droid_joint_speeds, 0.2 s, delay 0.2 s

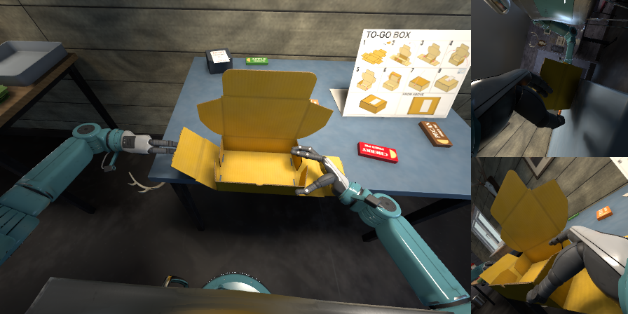R joints 3 33 -13 97 127 -38 -20, 450 -149 869, 3 99 -13, 99 -1 14, 96, tips 14 -19 119, 21 101 126, 13 116 120. L joints 36 43 -29 68 134 -81 -129, 497 227 866, 37 -71 -60, 36 71 -60, 56, tips 15 -11 124, 21 -82 126, 4 -83 125. Torso joints 280. Base. Head 4 54. Camera 150 6 1325, 59 4 -81, 7 -100 0

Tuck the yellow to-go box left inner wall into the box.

[-0.01, 0.01, 0.00, 0.01, 0.02, 0.01, -0.02, 0.00, 0.000, 0.000, 0.000, 0.000, 0.000, 0.000, 0.000, 0.000, 0.000, 0.12, -0.06, -0.04, -0.13, -0.03, -0.05, 0.06, 0.41, 0.000, 0.000, 0.000, 0.000, 0.000, 0.000, 0.000, 0.000, 0.000, 0.000, 0.000, 0.000, 0.00, 0.00, 0.00]
